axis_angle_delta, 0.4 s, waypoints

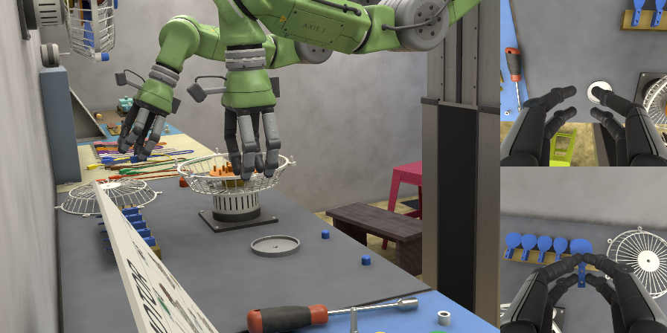R 639 -104 146, 50 8 -86, 15 -99 0, 0, tips 18 -8 145, 18 6 145, -18 8 146, -18 -16 146. L 495 248 160, 0 0 -100, 1 -100 0, 21, tips 19 19 146, 18 -19 146, -18 -18 147, -18 19 146. Base. Camera 753 1069 355, -29 -93 -22, -95 31 -7

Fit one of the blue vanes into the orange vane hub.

right position: -7.1 6.0 2.6; rotation: -0.01 0.03 1.00 10.8; thumb: 0.0 2.2 -1.4; index: 0.0 -3.0 -2.2; middle: 0.0 -3.5 -2.4; ring: 0.0 3.6 -2.2
left position: 0.0 0.0 0.0; gripper: 2.2; thumb: 0.0 0.0 0.0; index: 0.0 0.0 0.0; middle: 0.0 0.0 0.0; ring: 0.0 0.0 0.0
base: 0.0 0.0 0.0
